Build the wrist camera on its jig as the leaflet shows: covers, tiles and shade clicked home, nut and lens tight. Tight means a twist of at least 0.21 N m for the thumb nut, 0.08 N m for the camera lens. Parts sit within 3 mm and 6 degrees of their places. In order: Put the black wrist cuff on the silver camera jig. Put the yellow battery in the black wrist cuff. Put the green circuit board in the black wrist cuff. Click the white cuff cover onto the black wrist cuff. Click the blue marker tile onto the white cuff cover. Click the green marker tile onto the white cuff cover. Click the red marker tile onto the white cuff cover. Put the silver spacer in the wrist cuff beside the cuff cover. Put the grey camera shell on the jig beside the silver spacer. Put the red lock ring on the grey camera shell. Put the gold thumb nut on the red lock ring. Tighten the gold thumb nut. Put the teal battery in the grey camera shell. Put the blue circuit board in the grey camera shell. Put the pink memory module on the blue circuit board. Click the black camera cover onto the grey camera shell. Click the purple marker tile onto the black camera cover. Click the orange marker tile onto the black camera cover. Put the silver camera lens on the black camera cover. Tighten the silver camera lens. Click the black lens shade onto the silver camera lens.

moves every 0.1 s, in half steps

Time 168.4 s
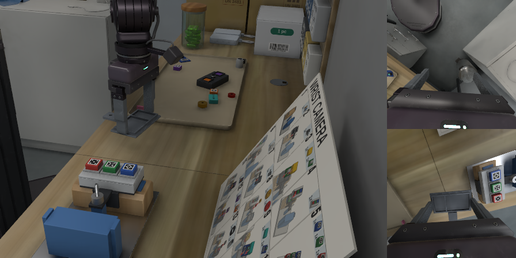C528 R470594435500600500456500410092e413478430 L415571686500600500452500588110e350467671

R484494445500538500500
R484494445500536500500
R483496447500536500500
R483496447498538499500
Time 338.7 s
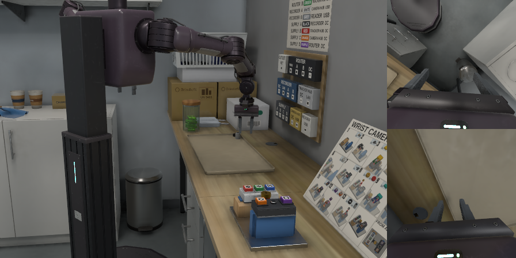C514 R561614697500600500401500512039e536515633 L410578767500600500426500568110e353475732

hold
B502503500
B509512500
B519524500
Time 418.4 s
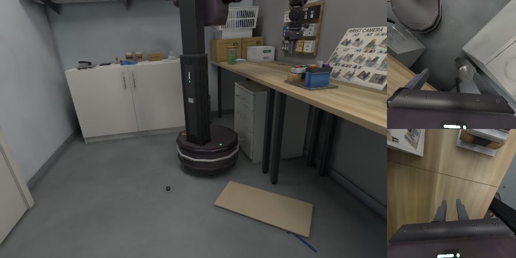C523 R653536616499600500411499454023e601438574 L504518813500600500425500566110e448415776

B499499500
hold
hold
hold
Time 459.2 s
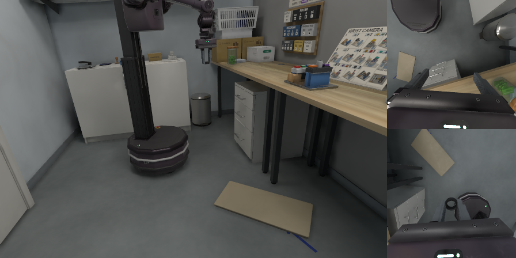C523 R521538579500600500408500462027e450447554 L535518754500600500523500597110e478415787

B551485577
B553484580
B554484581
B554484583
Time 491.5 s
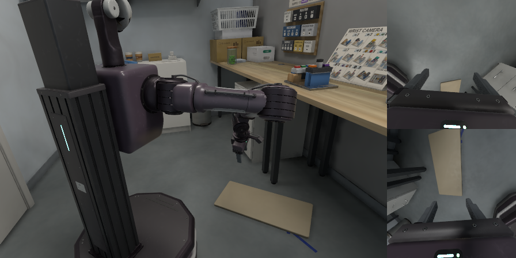C523 R551641486514592536452538421070e553547393 L414641568525593528548463580110e331547526

R497524499e501530502 L499524498e502528499
R499530498e501534502 L499530498e501532502
R500538500e501540502 L500538500e502540503
R500544500e501546502 L500544500e501548502
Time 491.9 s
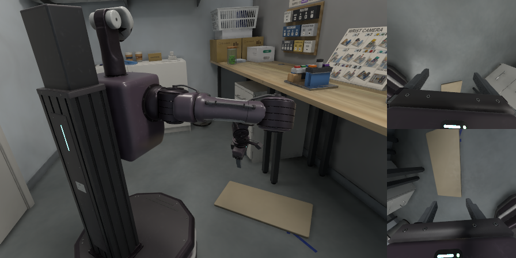C523 R551649486514592536452538421070e553554392 L414649568525593528548463580110e331554526

R500548500e501548504 L499550498e501550502
R500554500e502548506 L499554498e505548504
R500554500e502548506 L500552500e505546504
R499548498e499546503 L500548500e502546503
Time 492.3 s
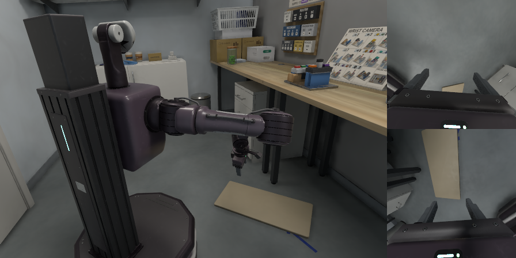C523 R551661486514592536452538421070e553565393 L414660568525593528548463580110e331565526

R499538498e500542500 L499540498e501544502
R499540498e501544502 L499540498e501544502
R500544500e501546502 L499544498e501546502
R500544500e501546502 L499544498e501546502
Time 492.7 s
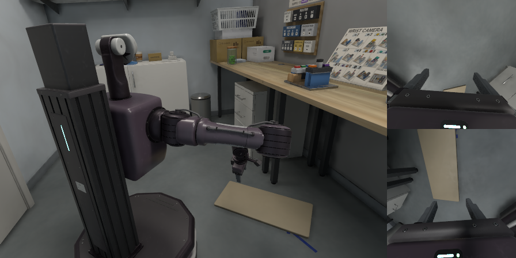C523 R551670486514592536452538421070e553574393 L414670568525593528548463580110e331574526

R500542500e501546502 L500542500e502546503
R499544498e501546502 L500544500e502546503
R499546498e501546502 L500546500e502546503
R500544500e501546502 L500544500e501546502
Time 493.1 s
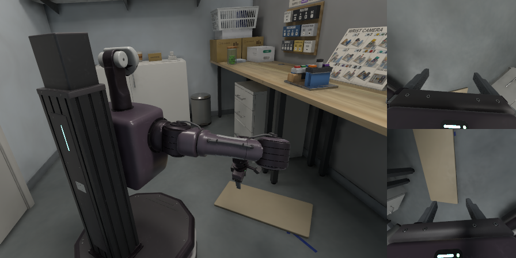C523 R551680486514592536452538421070e553584393 L414680568525593528548463580110e331584526

R500544500e501546502 L499544498e501546502
R500544500e501546502 L499546498e501546502
R500546500e501546502 L500544500e501546502
R499542498e501544502 L500542500e501544502
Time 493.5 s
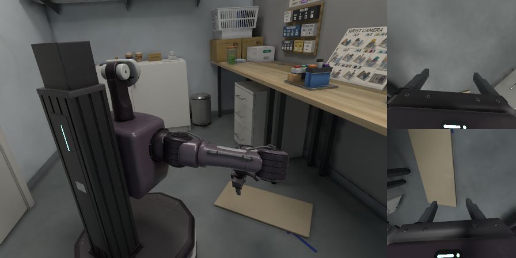C523 R551690486514592536452538421070e553595393 L414690568525593528548463580110e331594526

R499540498e501542502 L500542500e501544502
R500542500e501544502 L500542500e501546502
R500544500e501546502 L499544498e501546502
R499544498e501546502 L499542498e501546502
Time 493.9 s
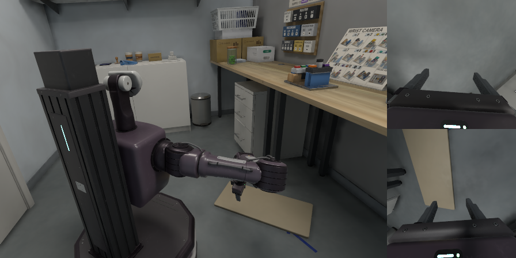C523 R551700486514592536452538421070e553604393 L414700568525593528548463580110e331604526

R499544498e501546502 L500544500e501546502
R500546500e501546502 L500546500e501546502
R500542500e501544502 L500542500e501544502
R500540500e501544502 L500540500e501544502
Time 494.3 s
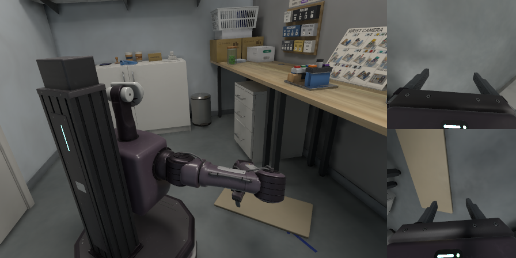C523 R551710486514592536452538421070e553614393 L414710568525593528548463580110e331614526

R500540500e500544500 L500540500e501544502
R502542499e501544502 L499542498e501544502
R502544499e501544502 L499544498e501544502
R500542500e501546502 L500542500e501546502
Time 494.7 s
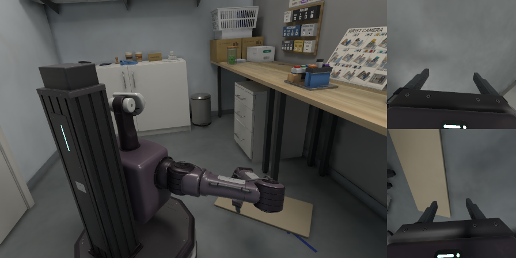C523 R551719486514592536452538421070e553624393 L414719568525593528548463580110e331624526

R499540498e500546500 L500540500e501546502
R499536498e500544500 L499536498e500544500
R500530500e500540500 L500530500e499540498
R500524500e501530502 L500524500e500530500
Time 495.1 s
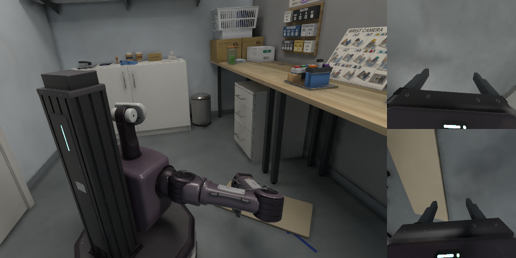C523 R551727486514592536452538421070e553633392 L414727568525593528548463580110e331633526

R500516500e501518502 L500516500e500516500
R500508500e499510503 L500508500e503510501
hold
hold
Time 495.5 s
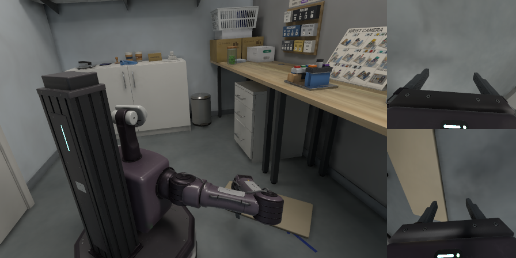C523 R551728486514592536452538421070e553636392 L414729568525593528548463580110e331636526

hold
B500499500
B502493500
B505484500
R500502500 B508473500
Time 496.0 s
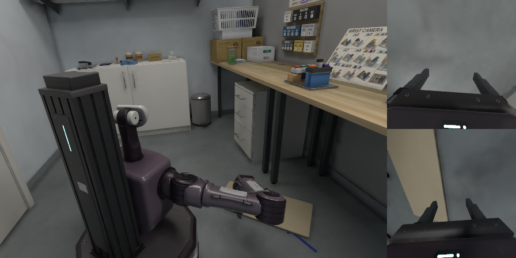C523 R554728485514592536452538421070e556636392 L417729567526593528547463580110e334636525

B510464501
B513457501
B515450501
B516445501
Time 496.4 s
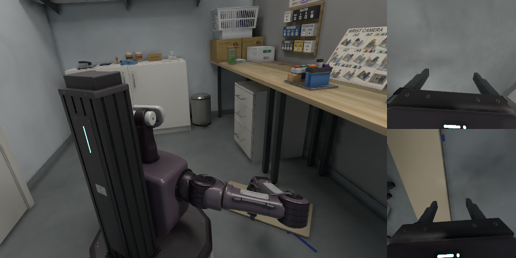C523 R573729480514592536452538421070e575636387 L435729563526593528547463580110e352636520

B517440501
B519437501
B519435501
B519435501
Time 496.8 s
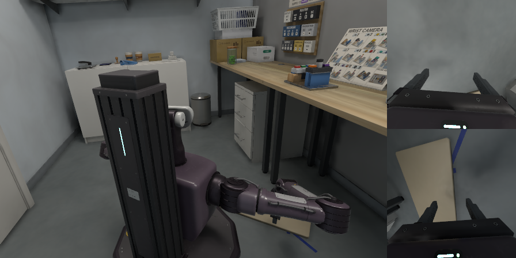C523 R600729474513592536453538420070e602636380 L462729555525593528547463580110e379636512

B518437501
B518440501
B517444501
B515449501
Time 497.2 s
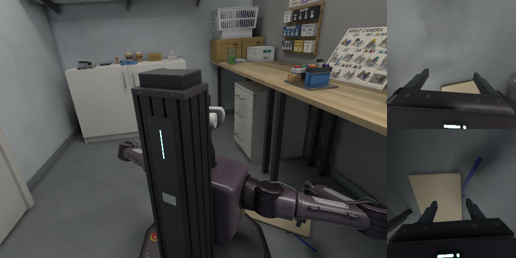C523 R627729467513592536453538420070e629636374 L489729548525593528547463580110e406636505

B512456501
B510464500
B508472500
L500500500 B506481500
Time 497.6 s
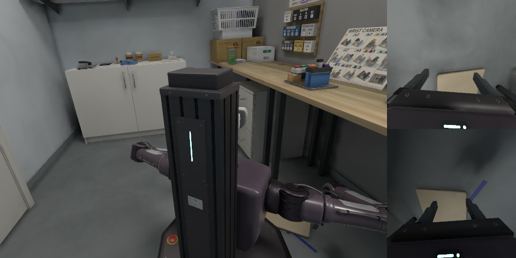C523 R643729463513592536453538420070e646636369 L505729544525593528547463580110e422636501

B503491500
hold
hold
hold
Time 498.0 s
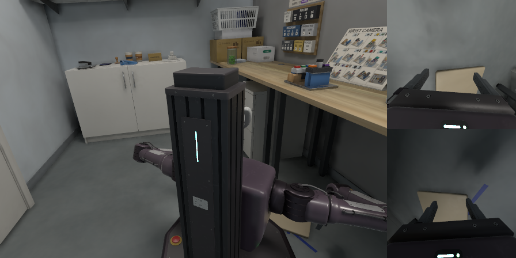C523 R646729462513592536453538420070e648636369 L507729543525593528547463580110e425636500

hold
R500514500500500500460 L503512498500500500460
R498528501500500500460 L509528496500500500460
R497540502500500500460 L513542494500500500460
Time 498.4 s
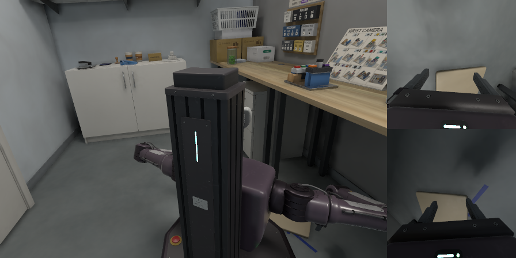C523 R645732462513592536453538420070e649636370 L509732543525593528547463580110e426637501

R497548502 L514548493
R497552502500500500460 L517550493
R498550501500500500460 L517550493500500500460
R498548501502500499470 L516550491500500500460
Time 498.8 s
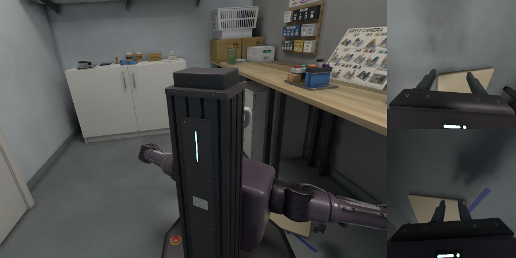C523 R645743463513593535453537420030e650640375 L512743542525593528547463580069e431641505

R497544502 L514544493502500499460
R498536501 L511536495502502499460
R498528501 L509528496500502500460
R498520501 L506520498500500500500
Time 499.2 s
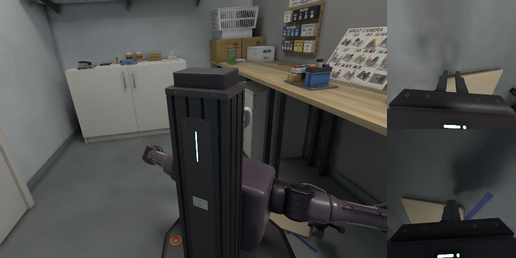C523 R645752463513592536453538420000e650643378 L515751540525593528547463580011e435645508

R498514501 L504514499
R498512501 L502512499
R498514501 L503514498
R500512500 L502514499
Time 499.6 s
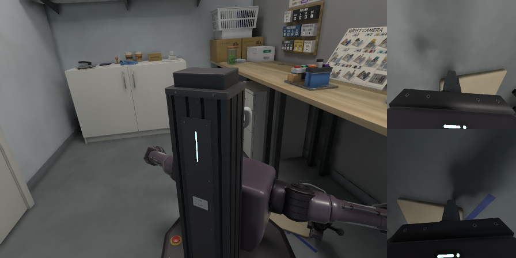C523 R644755464513592536453538420000e650645380 L516755540525593528547463580000e437646509

R500510500 L500510500
R500506500 L500504500
L500502500
R500500500
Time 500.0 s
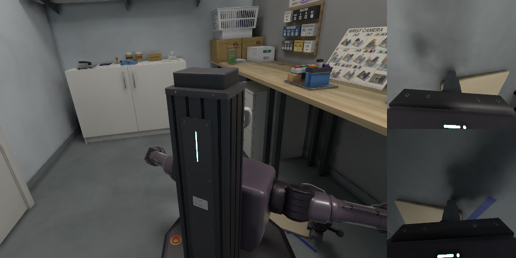C523 R644757464514592536453538420000e650645380 L516757540525593528547463580000e437647509

L500500500
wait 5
R498498501
hold
hold
hold
R497500502 L503500498
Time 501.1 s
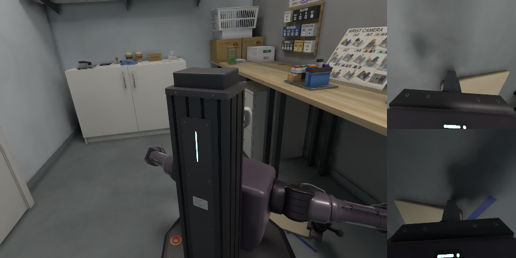C523 R644757464514592536453538420000e650645380 L516757540525593528547463580000e437647509

R493502505 L507500495
R493502505 L507500495
R495500503 L507500495
R495498503 L507500495e510498508
